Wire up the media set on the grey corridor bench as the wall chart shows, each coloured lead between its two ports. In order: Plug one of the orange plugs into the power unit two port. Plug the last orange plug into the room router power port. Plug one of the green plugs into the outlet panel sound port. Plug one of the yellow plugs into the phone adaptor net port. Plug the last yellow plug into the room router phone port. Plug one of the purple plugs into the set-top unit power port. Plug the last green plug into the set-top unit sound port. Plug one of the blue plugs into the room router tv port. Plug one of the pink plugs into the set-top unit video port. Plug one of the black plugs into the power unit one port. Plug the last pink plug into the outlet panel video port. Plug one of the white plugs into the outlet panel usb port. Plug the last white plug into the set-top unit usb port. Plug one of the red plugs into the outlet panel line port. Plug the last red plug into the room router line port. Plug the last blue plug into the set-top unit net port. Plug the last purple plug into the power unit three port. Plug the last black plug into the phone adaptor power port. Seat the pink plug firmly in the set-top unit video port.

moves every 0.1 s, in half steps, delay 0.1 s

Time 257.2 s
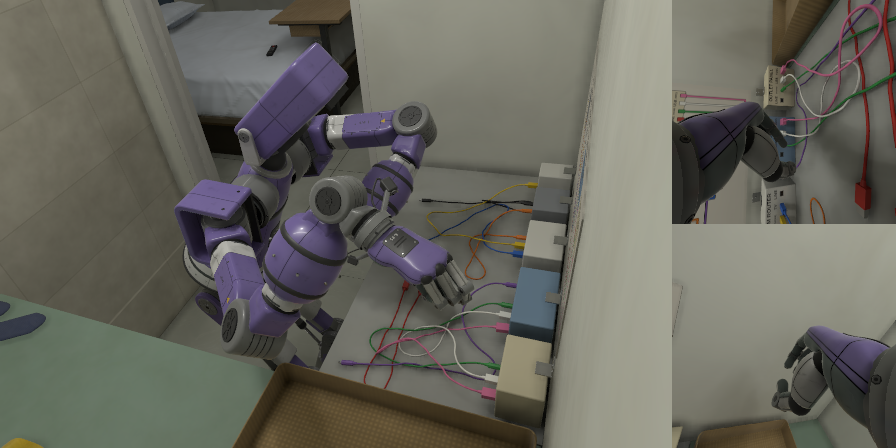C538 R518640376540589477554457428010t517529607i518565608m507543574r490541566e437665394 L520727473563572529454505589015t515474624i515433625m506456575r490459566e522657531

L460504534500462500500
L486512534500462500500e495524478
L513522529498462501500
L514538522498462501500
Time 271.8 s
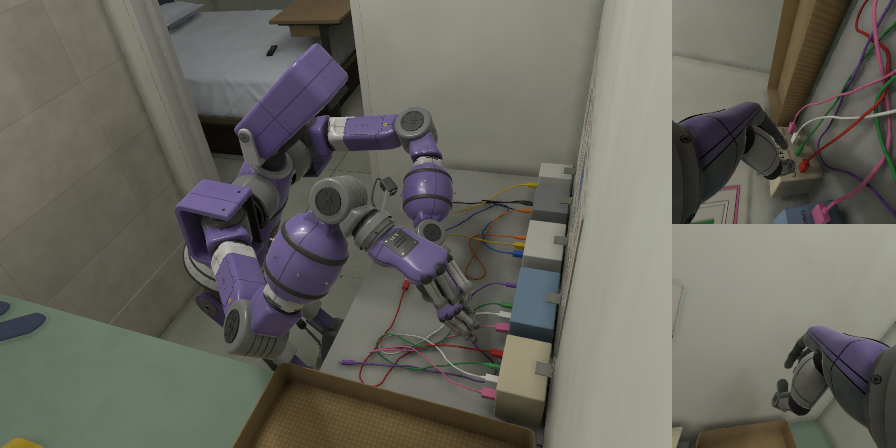C538 R518640376540589477554457428010t517529607i518565608m507543574r490541566e437666394 L538726430561574471534508594009t515470624i515437626m507456574r490460566e523659533

L499500498e490468481
Le486460478
Le484462478
Le485466480
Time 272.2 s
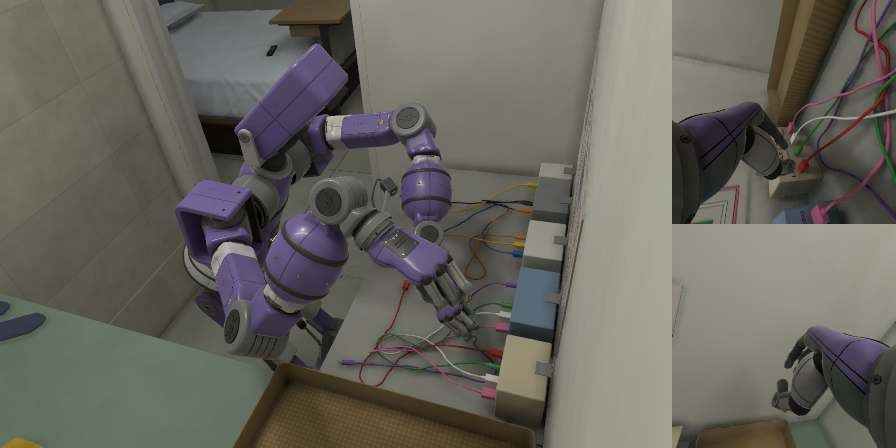C538 R518640376540589477554457428010t517529607i518565608m507543574r490541566e437665394 L538725430561574471535508593009t515470624i515437626m507456574r490460566e521651529

L501502502
hold
hold
hold
L482500514500486500500
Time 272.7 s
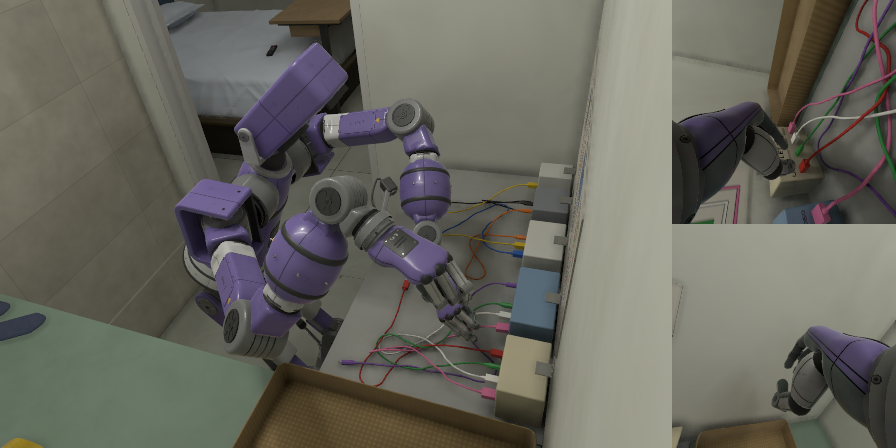C538 R518640376540589477554457428010t517529607i518565608m507543574r490541566e437665394 L538726430561574471534508594009t515470624i515437626m507456574r490460566e520649528

L465502530500472500500e504502509
L454502541500464500500e510518513
L455502543500464500500e512530512
L455500543502464499500e509538505
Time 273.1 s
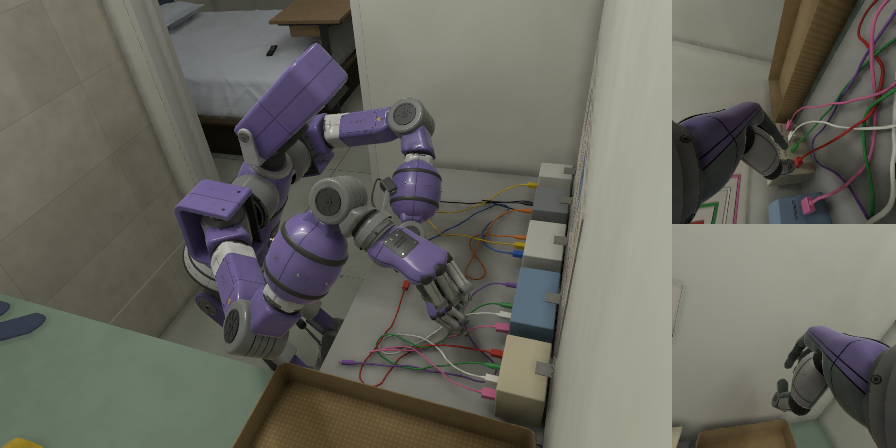C538 R518640376540589477554457428010t517529607i518565608m507543574r490541566e437665394 L531726437565574483516509598009t515470624i515437626m507456574r490460566e521652531

L453504544502464499500t500503501i500497500e509552501
L453500544502462499500t500504501i500495500
L452506546502462499500t500504500
L455498543501462497500
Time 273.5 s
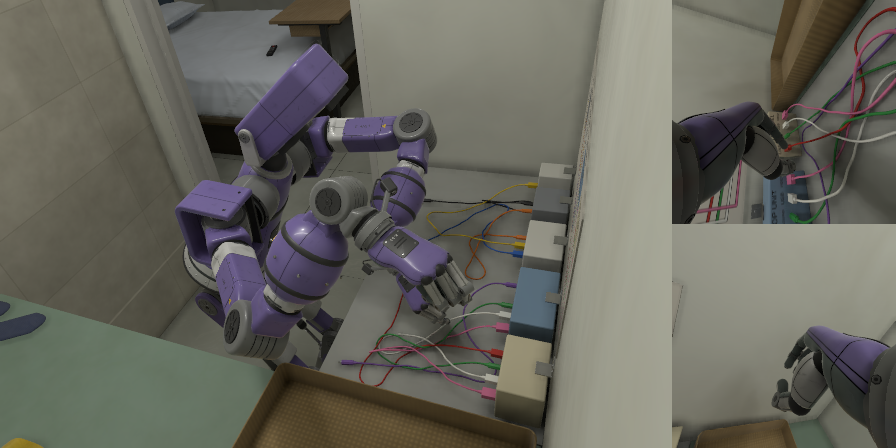C538 R518641376540589477555457428010t517529607i518565608m507543574r490541566e438666394 L522726447567574501490508599013t515473625i515434626m507456574r490460566e522660529

L457502542502464499500
L457502542502464499500e484512463
L458502544502462499500e484512463
L459502546502462499500e482516462
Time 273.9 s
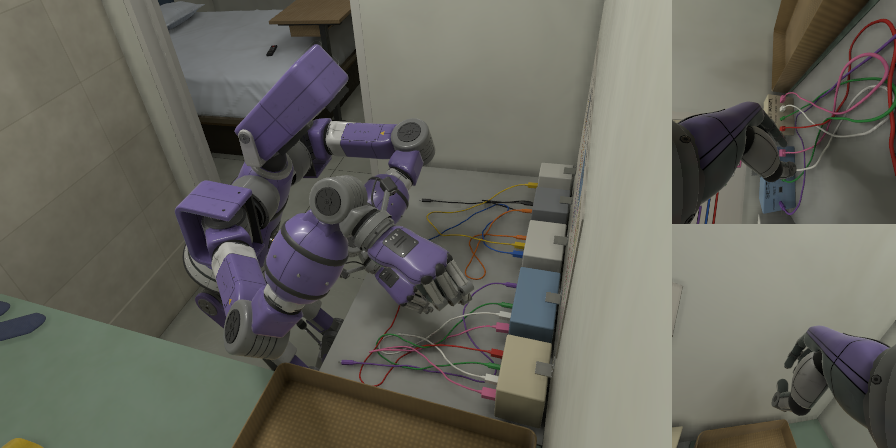C538 R518640376540589477554457428010t517529607i518565608m507543574r490541566e437665394 L513726457565574518465508593016t515475624i515432626m507456574r490460566e519663522

L462504549503462501500e486538473
L469502550502464499500e491552484
L478504555502462499500e490516482
L494502557502462499500e490468482
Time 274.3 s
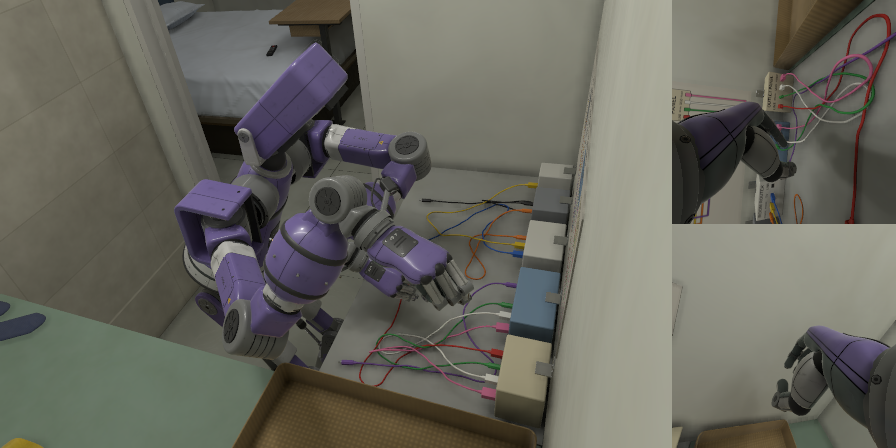C538 R518640376540589477554457428010t517529607i518565608m507543574r490541566e437666394 L505727468558574535442507581016t515475624i515432626m507456574r490460566e517669518

L511502556502462499500e493448490
L517514556503462501500e496462495
L518526551501462502500e497484497
L509538542500462500500e493504490
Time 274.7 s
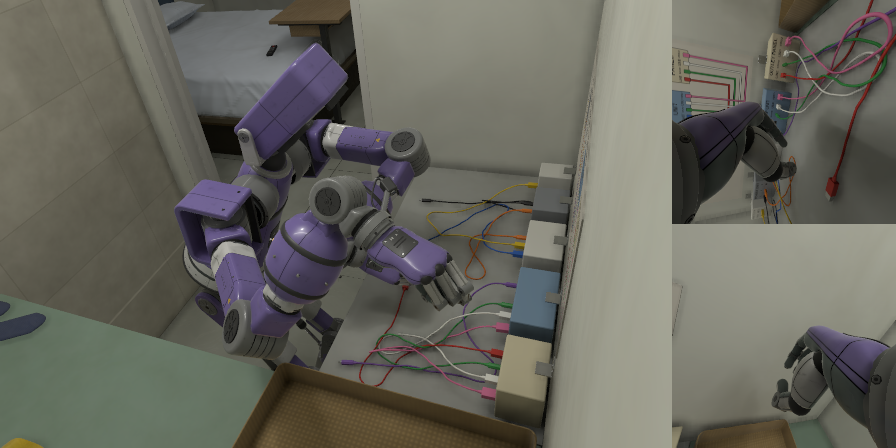C538 R518640376540589477554457428010t517529607i518565608m507543574r490541566e437666394 L506729480546573550423506563016t515475624i515432626m507456574r490460566e516662517

L500548537500462500500e491516484
L491552530503466501500e490522481
L491548524503468501500e491528484
L493530514500480500500e493520490
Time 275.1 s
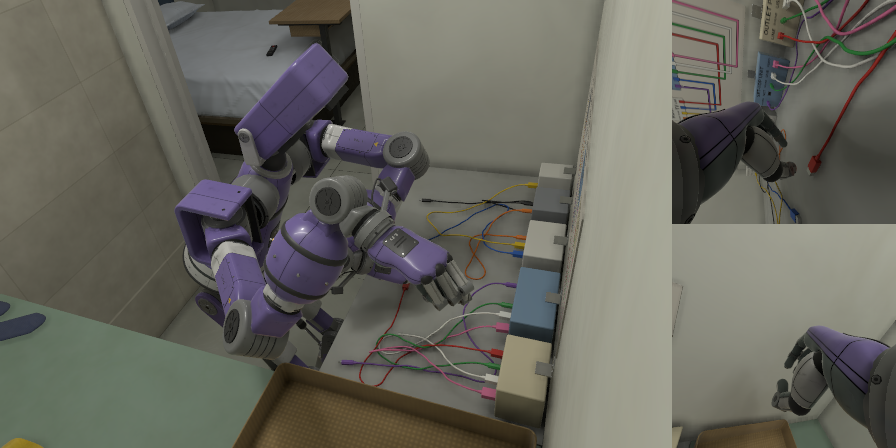C538 R518640376540589477554457428010t517529607i518565608m507543574r490541566e437666394 L506737487533573559410506544016t515475624i515432626m507456574r490460566e515665514

hold
hold
hold
L506522504e506520508
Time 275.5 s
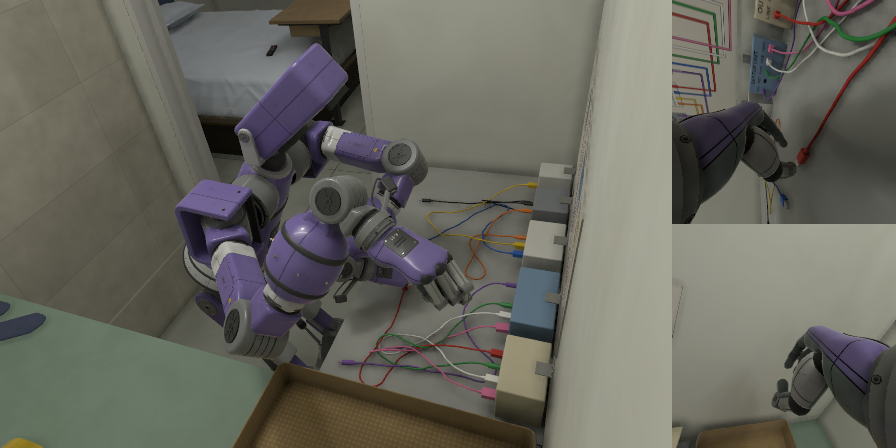C538 R518640376540589477554457428010t517529607i518565608m507543574r490541566e437666394 L505741489528573562407506535016t515475624i515432626m507456574r490460566e514667513

L511542511500502500500e508540514
L510546509e505544513
L504532505e501532506
L500516500
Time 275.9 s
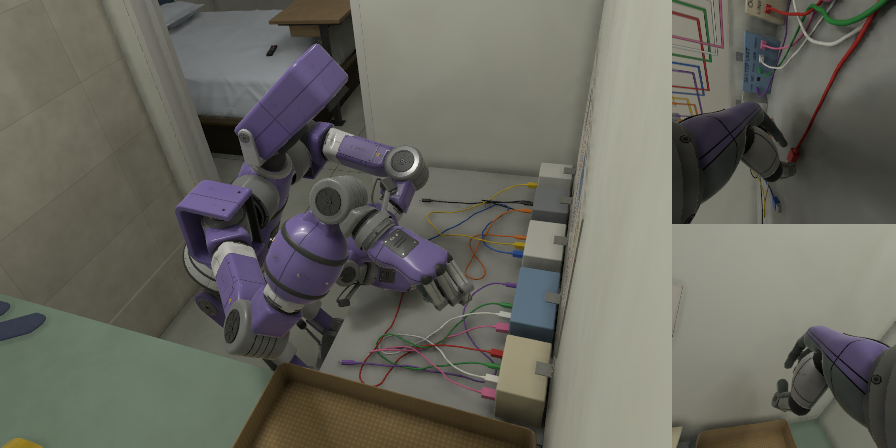C538 R518640376540589477554457428010t517529607i518565608m507543574r490541566e437665394 L506748491528573562407506536016t515475624i515432626m507456574r490460566e515675515

L500506500
L500504500
Lt503498501i500504500
Lt503495501i500506500
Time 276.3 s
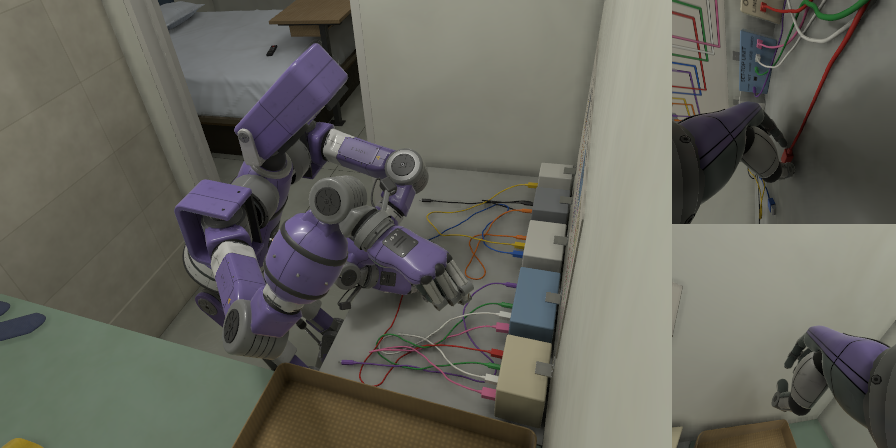C538 R518640376540589477554457428010t517529607i518565608m507543574r490541566e437666394 L506749491528573562407506536015t512474624i515432626m507456574r490460566e515675515

hold
Lt503494500i500507500
Lt503492500i500507500
Li501507500
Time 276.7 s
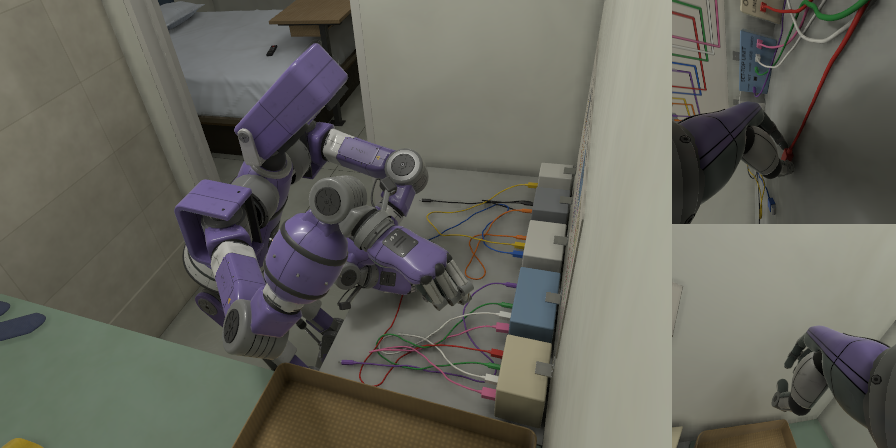C538 R518640376540589477554457428010t517529607i518565608m507543574r490541566e437666394 L506749491529573562407506536007t512470625i515438626m507456574r490460566e515675515

Lt503493499i501509499
Lt503497499
Lt503493498i502510497m500500499
Lt503488497i502514495m500500497r500500497
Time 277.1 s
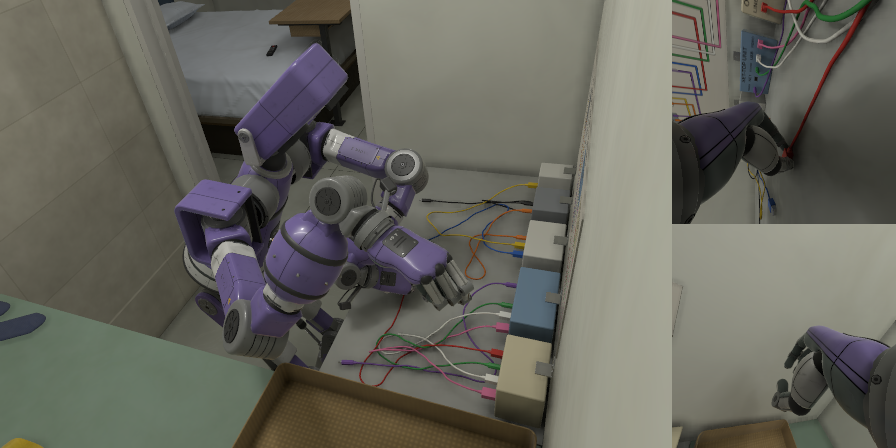C538 R518640376540589477554457428010t517529607i518565608m507543574r490541566e437666394 L506749491529573562407506536004t513467625i515441627m507456574r490460566e515675515

L498502501t503484495i503517493
L498496501i503516494m500500497r500500497
L498486501i503516494m500500497r500500497
L500468500t503487496i502514495m500500497e501468497
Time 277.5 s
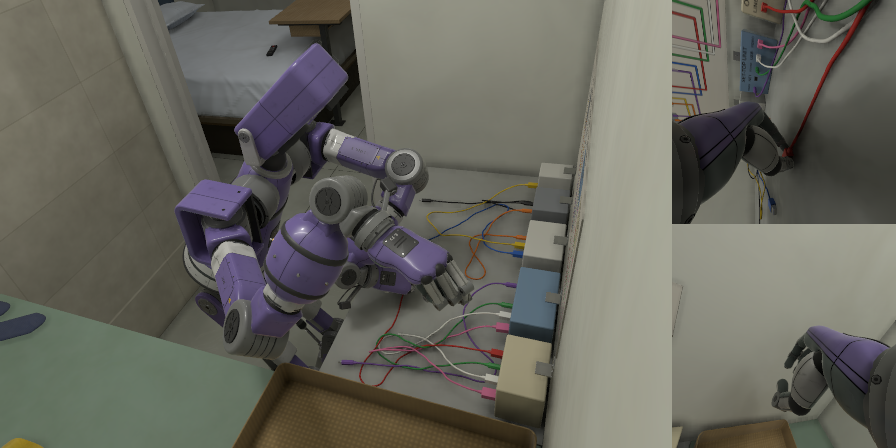C538 R518640376540589477554457428010t517529607i518565608m507543574r490541566e437666394 L506748491529573562407506536002t513466625i516442626m507456571r490460562e515675515

L500454500t502491498i501510497m500500497r500500497e500450496
L500448500t502492498i501508498m500500497r500499497e503448501
L500450500m500500497e501456502
L500470500r500499499e501472502
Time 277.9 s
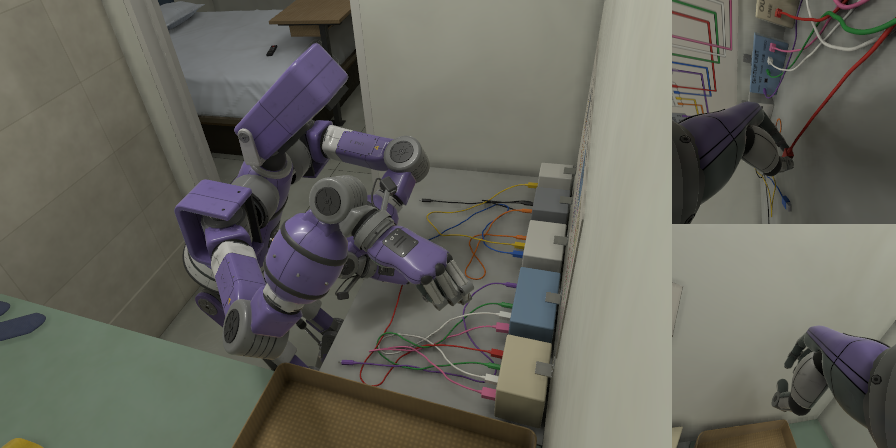C538 R518640376540589477554457428010t517529607i518565608m507543574r490541566e437665394 L506739491529573562407506536003t513467625i516442626m507456567r490459559e515667515

L500488500r500499500
hold
hold
hold
L525490502t502489497i502511496e514496522
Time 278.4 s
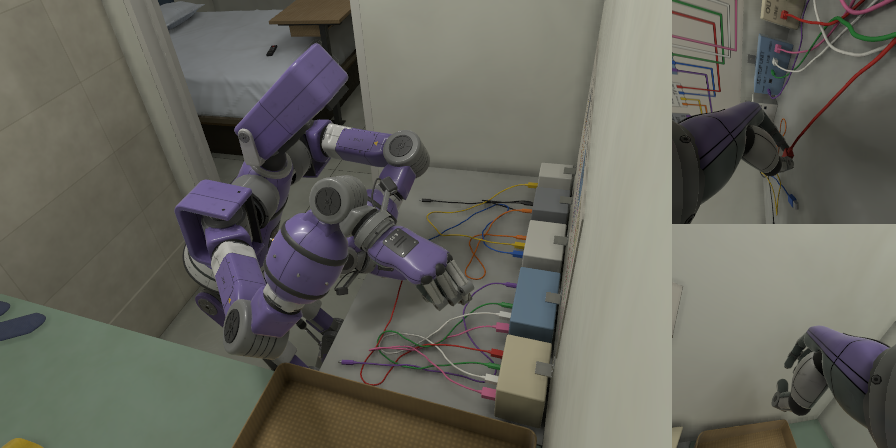C538 R518640376540589477554457428010t517529607i518565608m507543574r490541566e437666394 L506737491529573562407506536003t513467625i516442627m507456566r490458558e515663515

L550480505t502488497i502512496m500499498r500499499e519474535
L563476506500510500500r500499498e520456542
L559478505500520500500m500499498e515454539
L552482504500530500500t502486496i501512496e518458547
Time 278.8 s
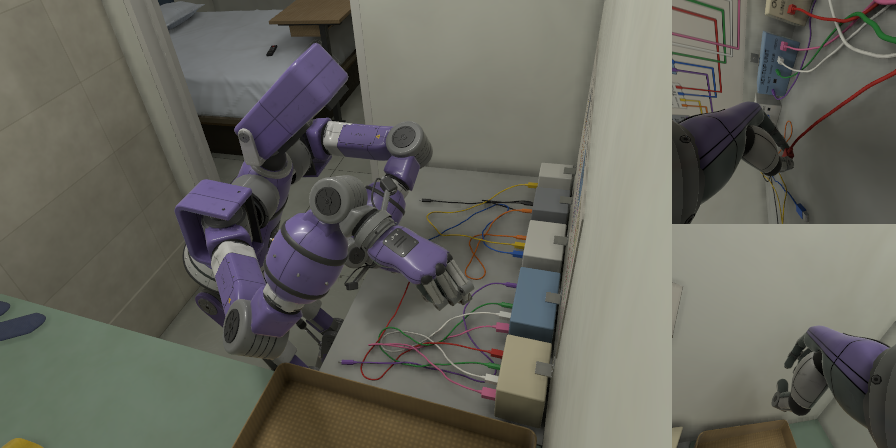C538 R518641376540589477554457428010t517529607i518565608m507543574r490541566e438666394 L516733491531573561409505540003t513467625i516442626m507455564r490457557e519657523

L544486501500536500500t503484495i502515495m500500499r500500499e519472549
L541490500500538500500t503483494i503517494e519478555
L543490499500538500500t503481493i503519493
L543492499501540502500t503479493i503521492e517484566
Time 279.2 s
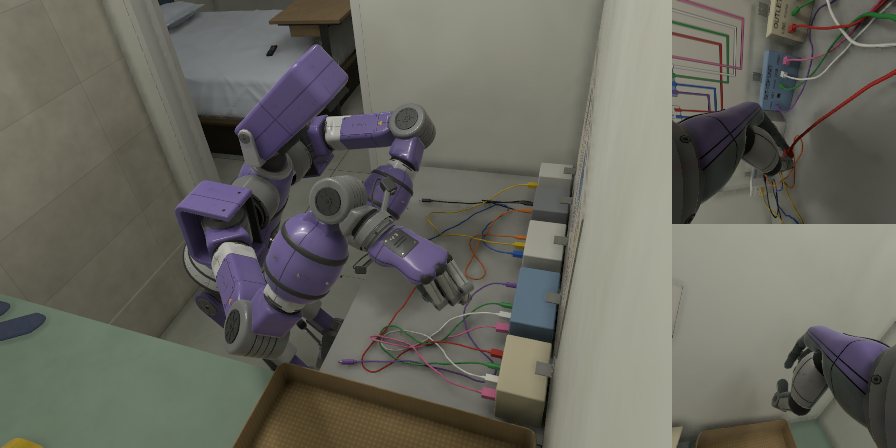C538 R518640376540589477554457428010t517529607i518565608m507543574r490541566e437665394 L526730491545573551422505562003t513466625i517442626m507455563r490457556e522651533

L541494500501540502500t503478492i503523490e519496575
L544492501500538500500t504478492
L544494501500538500500e511494576
L544494501500540500500e510504589
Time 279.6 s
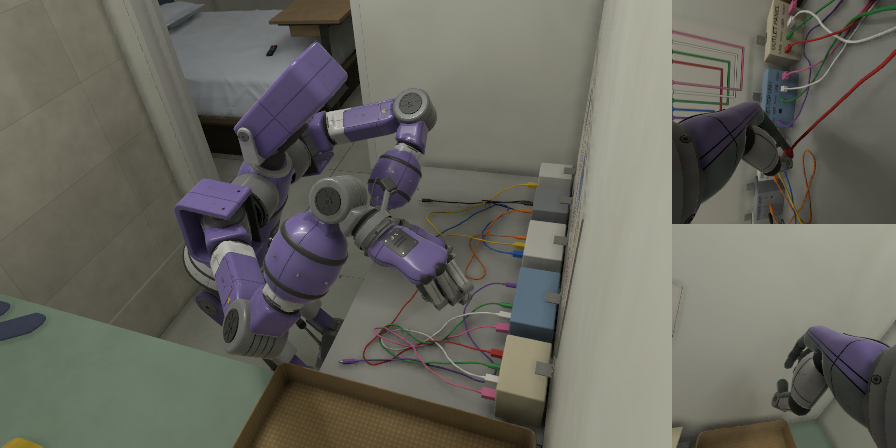C538 R518640376540589477554457428010t517529607i518565608m507543574r490541566e437665394 L534729491556573540439504579002t512466624i519443626m507455563r490457556e524650544

L545496503498540501500e507514599
L545496505498538501500t508479493i500521491e503516599
L544496507500538500500e497518595
L545498509500540500500e491520591
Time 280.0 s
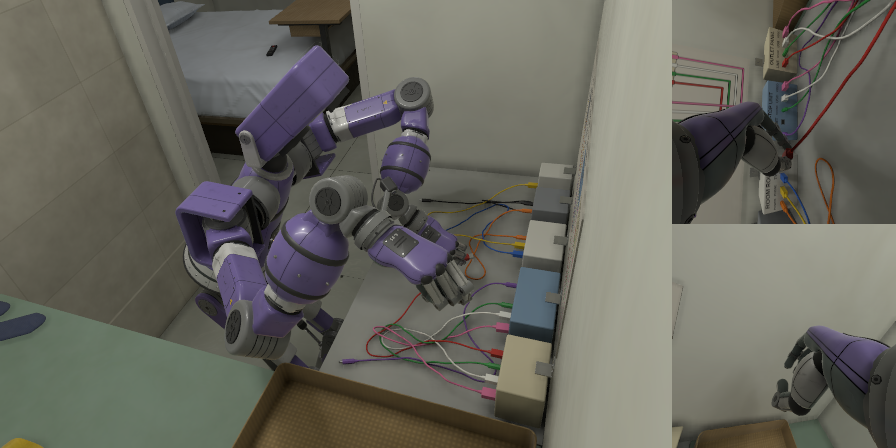C538 R518640376540589477554457428010t517529607i518565608m507543574r490541566e438665394 L545728490565573520466504594002t511466624i517443626m507455563r490457556e525653567

L545504513500538500500t508477492i504521491e487520588
L546504517500538500500e484516579
L545506518500538500500e482504564
L544508521499538503500t503477491e483496546
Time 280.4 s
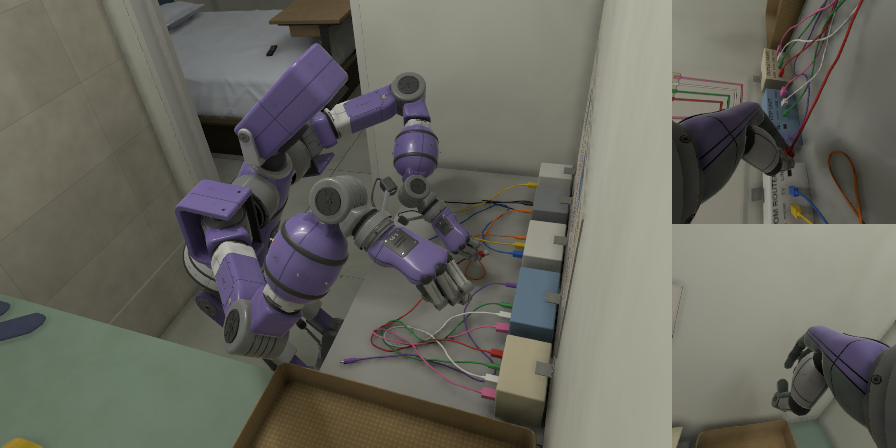C538 R518640376540589477554457428010t517529607i518565608m507543574r490541566e437666394 L554728493569573502494503600003t516466625i516443626m507455563r490457556e522655582

L543508519499538503500
L544512516500538500500
L540520513500538500500
L540526507500536500500t502478492i504522491
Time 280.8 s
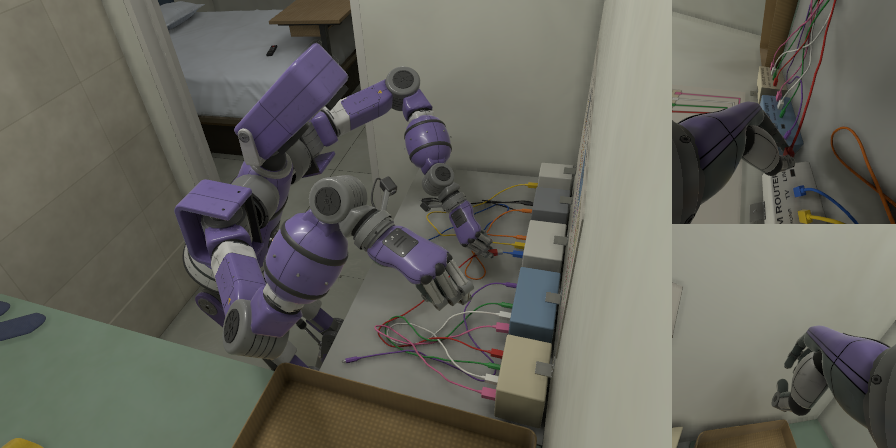C538 R518640376540589477554457428010t517529607i518565608m507543574r490541566e437666394 L563731496566573484521503598002t516466625i516442626m507455563r490457556e520655587

L538532501500532500500
L530534494501518502500
L523528492
L513516495t501481493i504520492
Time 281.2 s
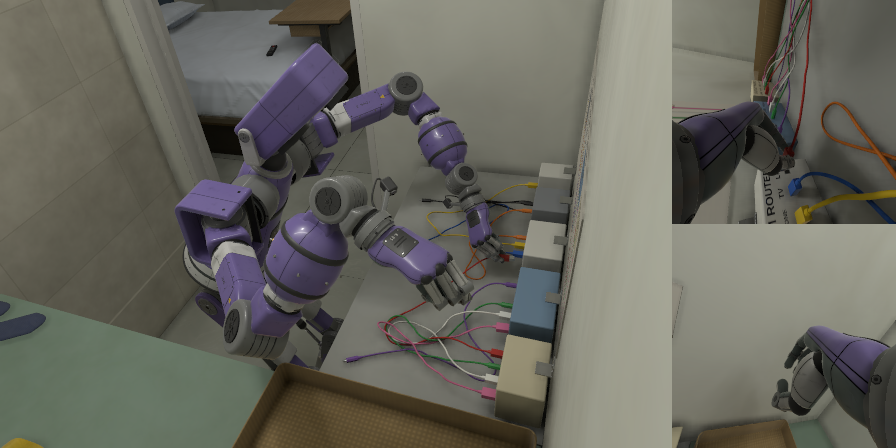C538 R518640376540589477554457428010t517529607i518565608m507543574r490541566e437666394 L570737495562573472538503592002t515466625i516442626m507455563r490457556e522659583

Lt499487496i502514495m500500499
L500500500499500498500t499489497i501512496
Lt501489497
hold
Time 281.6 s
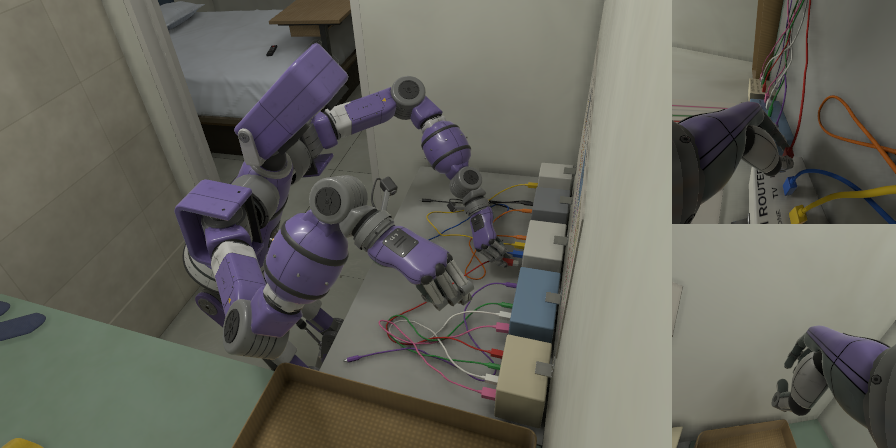C538 R518640376540589477554457428010t517529607i518565608m507543574r490541566e437666394 L571738495562573472538503592003t513466625i516442626m507455562r490457556e522660583

hold
hold
L506500498494502502500
L507500497490502502500
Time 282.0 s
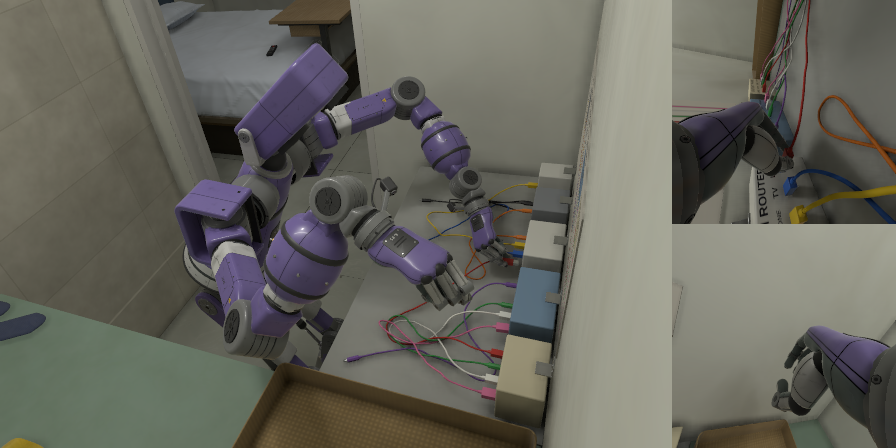C538 R518640376540589477554457428010t517529607i518565608m507543574r490541566e437666394 L571738495562573472538503592003t513467625i516442626m507455562r490457556e522661583

L506502499
hold
hold
hold
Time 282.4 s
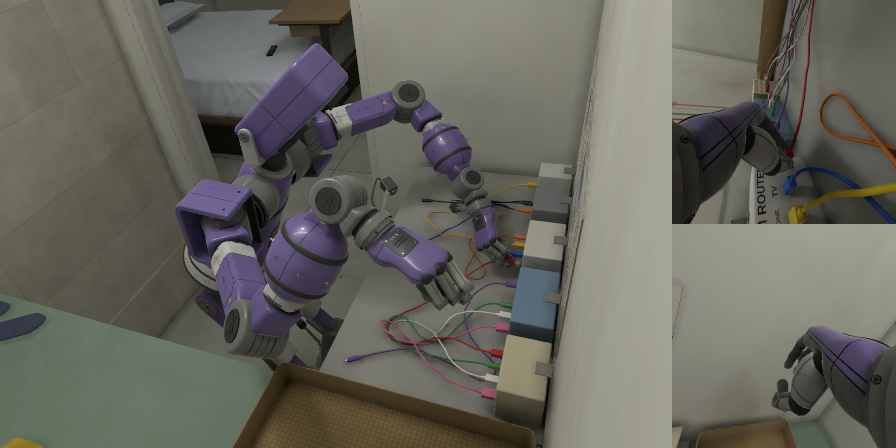C538 R518640376540589477554457428010t517529607i518565608m507543574r490541566e437666394 L572738494561572468539507592003t513467625i516442626m507455562r490457556e522663584

L502500499496500502500
L504498500494502502500
L506500499
L507500497
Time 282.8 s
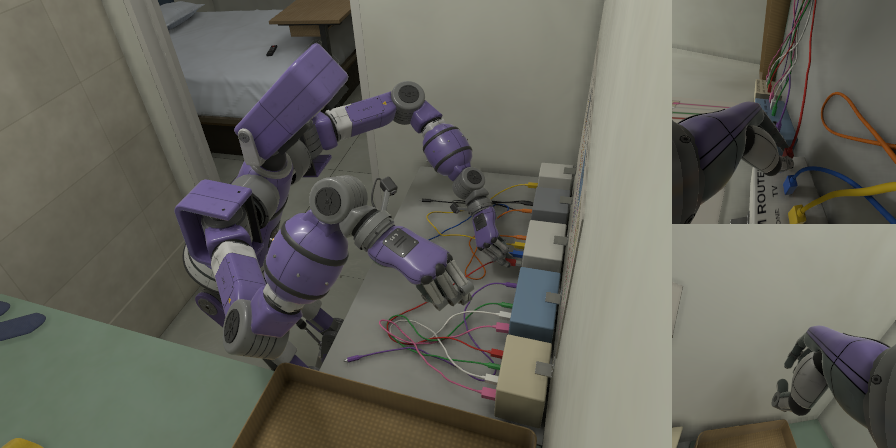C538 R518640376540589477554457428010t517529607i518565608m507543574r490541566e437666394 L573738494560572466539510591003t513467625i516442626m507455562r490457556e522665585

L507500495
L506500498
L504500498
hold
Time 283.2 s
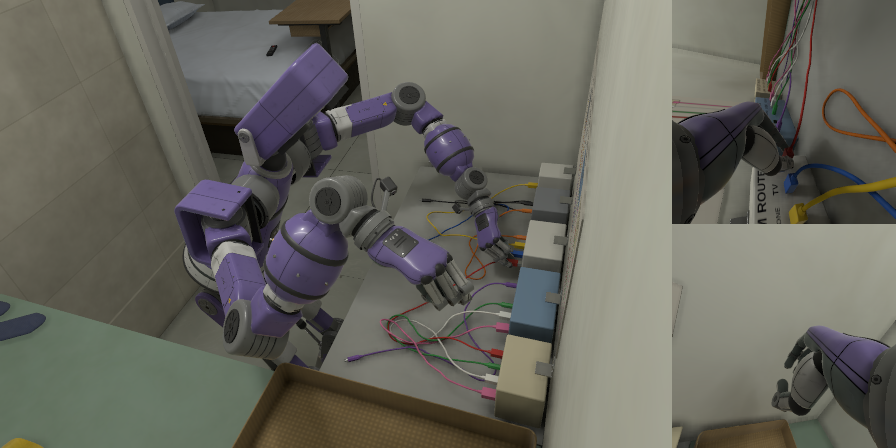C538 R518640376540589477554457428010t517529607i518565608m507543574r490541566e437666394 L573738493560572466540510591003t514467625i516442626m507455562r490457556e522665584

hold
Lt500486495i502514495
Lt501484495i503516495
Lt501482494i503518493
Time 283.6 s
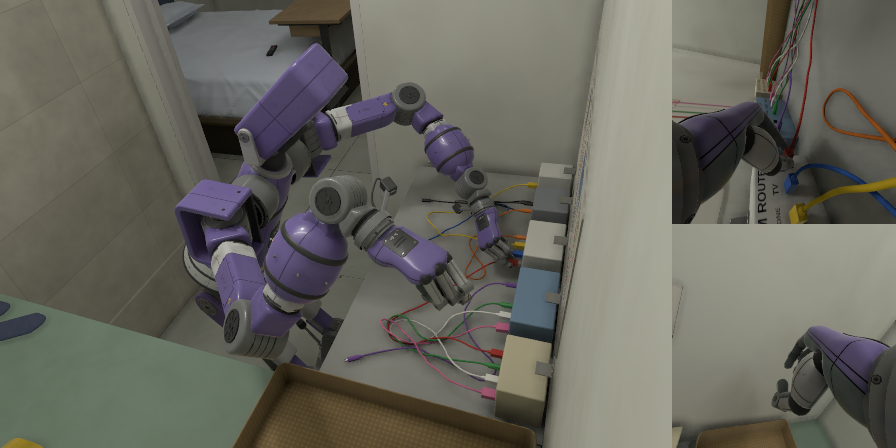C538 R518640376540589477554457428010t517529607i518565608m507543574r490541566e437666394 L574738493560572466540510591003t514466625i516442626m507455562r490457556e522665584

Lt502477491i504523490m500500501
Lt504466484i507534482r500500501
L504500500t505461480i508538477
L506500498t504464483i505536480r499500500
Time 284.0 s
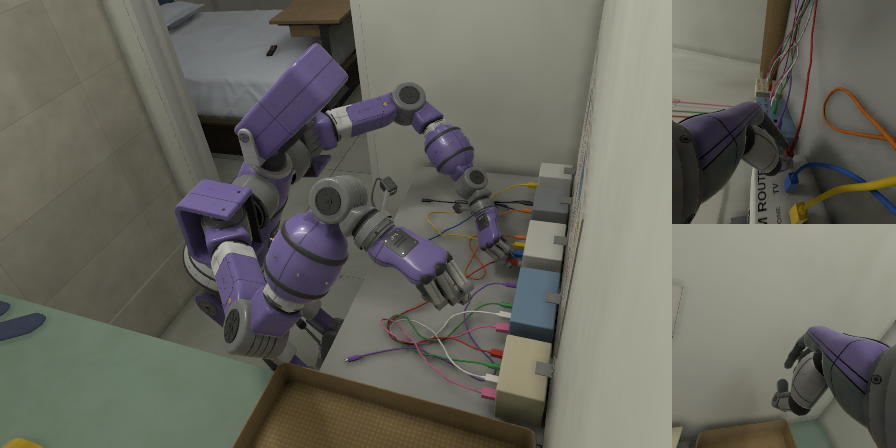C538 R518640376540589477554457428010t517529607i518565608m507543574r490541566e437666394 L574738494560572466539510591002t513465624i516443626m507455563r490457557e522665584

L509500496t506461480i507538477r500500499
L514500496
L514502498
L514502498
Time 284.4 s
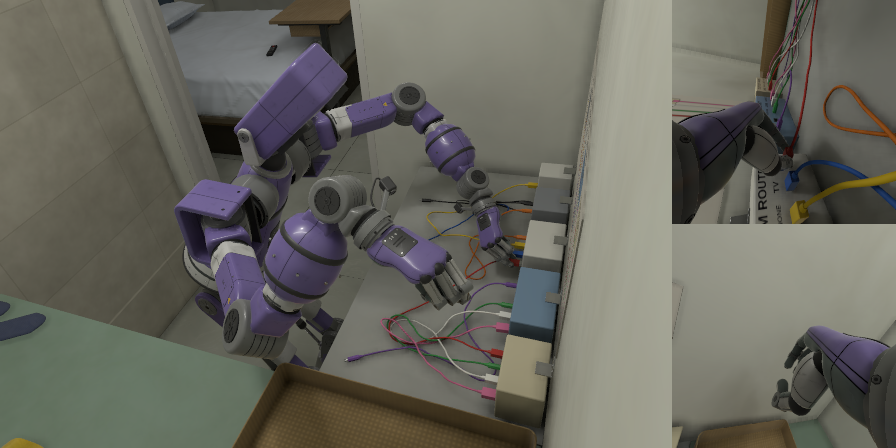C538 R518640376540589477554457428010t517529607i518565608m507543574r490541566e437666394 L575738493560572466540510591001t513465624i517443626m507455563r490457556e523665583

L516500497
L518500497
L521500498
L523500497
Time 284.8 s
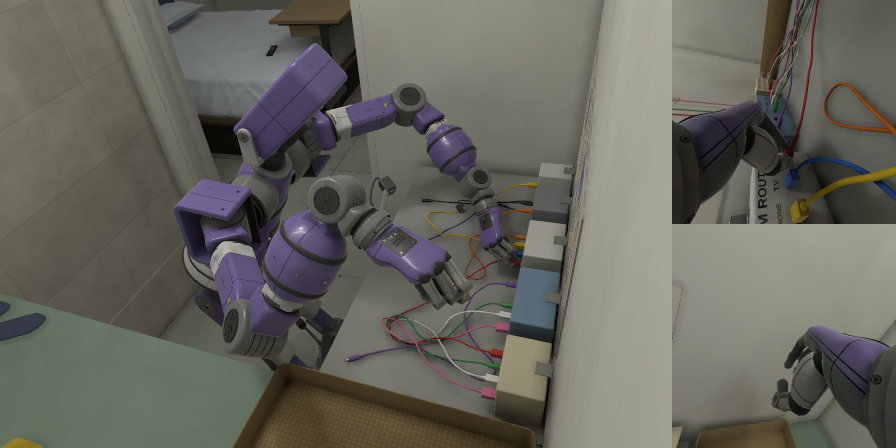C538 R517640376540589477554457428010t517529607i518565608m507543574r490541566e437666394 L576738493560572466540510591001t514465624i517442626m507455563r490457556e523665582

L524500496
hold
hold
hold
hold
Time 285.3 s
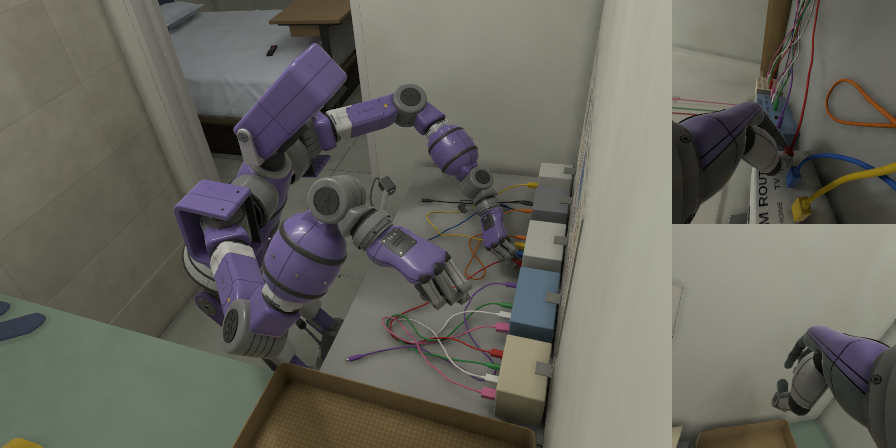C538 R517640376540589477554457428010t517529607i518565608m507543574r490541566e437666394 L577738493560573466540510591001t514464624i517442626m507455563r490457556e523665581

L506500498
L497500497
L493500499
hold
Lt507462480i507539476
